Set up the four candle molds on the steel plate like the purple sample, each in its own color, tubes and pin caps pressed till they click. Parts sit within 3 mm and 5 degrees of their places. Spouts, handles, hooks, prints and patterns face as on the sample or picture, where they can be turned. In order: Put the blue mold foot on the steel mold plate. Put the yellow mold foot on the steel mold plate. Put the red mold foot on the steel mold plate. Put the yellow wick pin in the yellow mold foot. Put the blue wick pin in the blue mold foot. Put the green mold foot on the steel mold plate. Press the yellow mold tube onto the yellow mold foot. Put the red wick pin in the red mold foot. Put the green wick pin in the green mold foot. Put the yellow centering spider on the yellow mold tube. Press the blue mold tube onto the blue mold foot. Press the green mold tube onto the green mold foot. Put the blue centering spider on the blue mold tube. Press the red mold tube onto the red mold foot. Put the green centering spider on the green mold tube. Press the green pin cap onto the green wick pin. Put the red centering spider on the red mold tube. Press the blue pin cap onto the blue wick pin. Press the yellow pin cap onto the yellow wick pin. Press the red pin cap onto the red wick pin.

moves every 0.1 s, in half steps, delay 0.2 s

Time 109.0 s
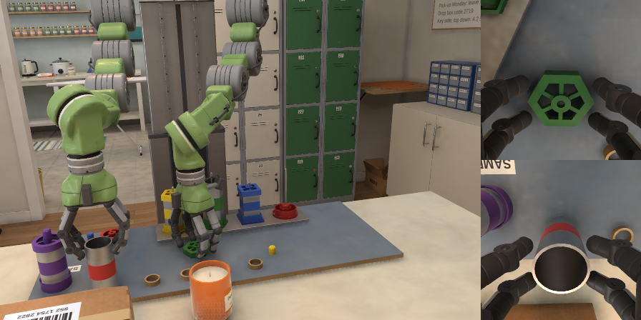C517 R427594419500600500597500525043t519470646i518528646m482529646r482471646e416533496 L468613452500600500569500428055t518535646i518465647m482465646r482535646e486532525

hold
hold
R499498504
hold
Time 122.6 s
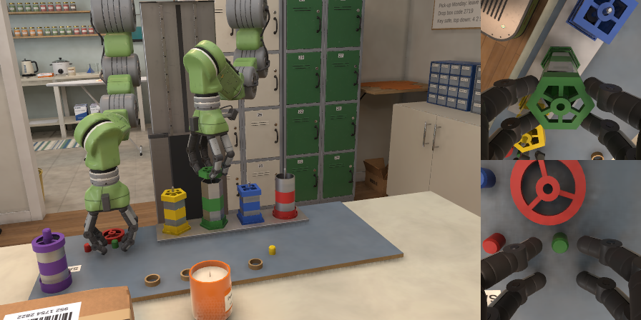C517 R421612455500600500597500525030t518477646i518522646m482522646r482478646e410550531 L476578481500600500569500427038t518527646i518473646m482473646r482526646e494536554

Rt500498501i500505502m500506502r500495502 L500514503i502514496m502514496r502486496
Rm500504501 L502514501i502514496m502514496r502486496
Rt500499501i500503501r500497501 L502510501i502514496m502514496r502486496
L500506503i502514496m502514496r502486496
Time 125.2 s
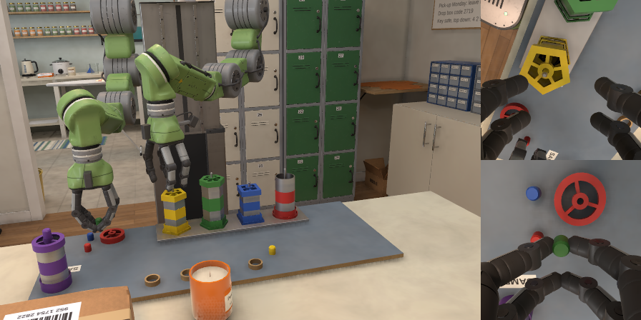C517 R413600457500600499597500525009t518488646i518513646m482506645r482494645e407548534 L452579469501600501562500422058t518537647i518463647m482464646r482537646e480532538

R396426527 L400576509497510503500
R397430528 L412574514497508503500
R404438526 L432564515497506503500
R412444523 L457548513497504503500
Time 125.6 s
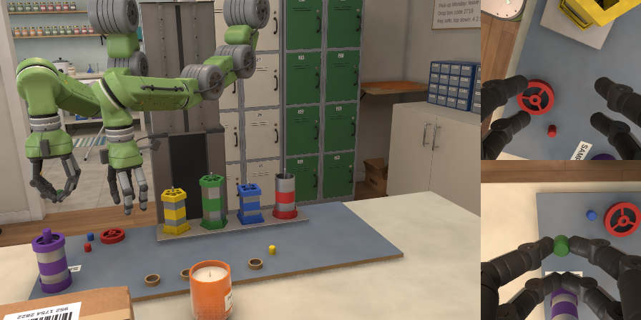C517 R391584462500600499597500525009t518488646i518513646m482506645r482494645e401540537 L429592468501600501556500417058t518537647i518463647m482463646r482537646e468532533

R432456521 L479530509
R459468515 L493512505
R479482509
R493490505 L503498503
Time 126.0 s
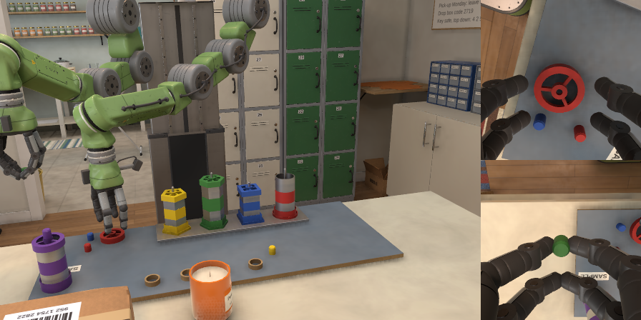C517 R369571467500600499597500525009t518488646i518513646m482506645r482494645e396531536 L415605470501600501553500415058t518537647i518463647m482463646r482537646e462531531

R500496503
hold
hold
L500510503e495480493
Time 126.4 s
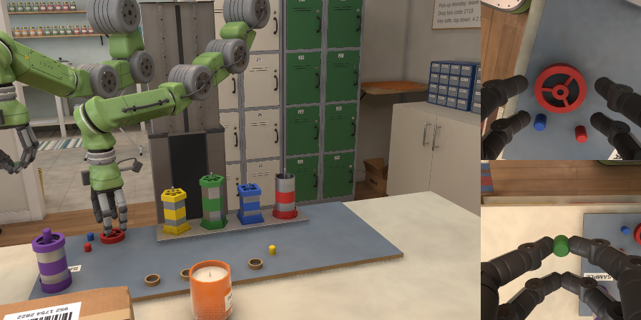C517 R367568468500600500597500525009t518488646i518513646m482506645r482494645e395530536 L415606470500600500553500415058t518537647i518463647m482463646r482537646e462532532

L500522503e494480492
L502526504
L503528505
L502518501
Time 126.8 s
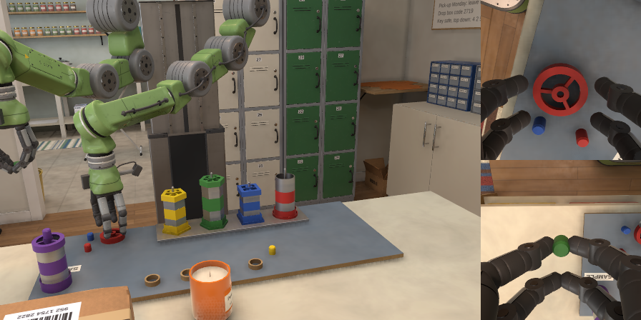C517 R367568468500600500597500525009t518488646i518513646m482506645r482494645e395529536 L415609470500600500553500415058t518537647i518463647m482463646r482537646e461529531

L502514504
L500506503
hold
hold
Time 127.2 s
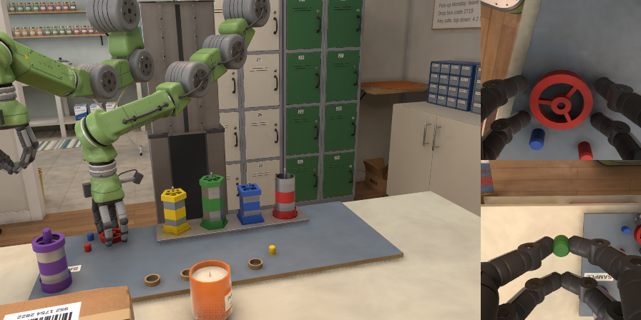C517 R367568468500600500597500525009t518488646i518513646m482506645r482494645e395529536 L415613470500600500553500415058t518537647i518463647m482463646r482537646e460529530

hold
hold
hold
L505498504
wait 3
